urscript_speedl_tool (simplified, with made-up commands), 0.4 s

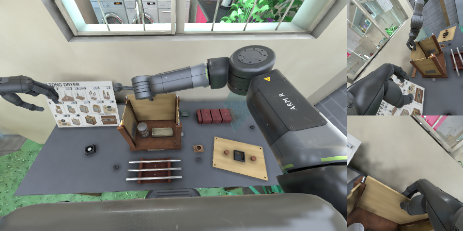R -109 456 440, -1 99 13, 5 -13 99, 0, tips 15 39 125, 24 54 126, 6 56 125, -10 43 56, -22 42 51. L -458 341 298, 16 98 12, -78 20 -59, 40, tips 15 -19 124, 24 -74 126, 6 -74 125, -10 -40 66, -22 -39 60. Base. Head -2 54. Camera 713, 0 81 59, 100 0 0

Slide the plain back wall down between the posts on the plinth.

right: speedl(in_tool([-0.002, -0.007, 0.060, 0.00, 0.00, 0.00]), a=5)
right: rq_move(254)
right: set_thumb([0.000, 0.000, 0.000])
right: set_index([0.000, 0.000, 0.000])
right: set_middle([0.000, 0.000, 0.000])
right: set_ring([0.000, 0.000, 0.000])
right: set_little([0.000, 0.000, 0.000])
left: speedl(in_tool([0.000, 0.000, 0.000, 0.00, 0.00, 0.00]), a=5)
left: rq_move(150)
left: set_thumb([0.000, 0.000, 0.000])
left: set_index([0.000, 0.000, 0.000])
left: set_middle([0.000, 0.000, 0.000])
left: set_ring([0.000, 0.000, 0.000])
left: set_little([0.000, 0.000, 0.000])
set_base([0.000, 0.000, 0.000])
set_head([0.00, 0.00])
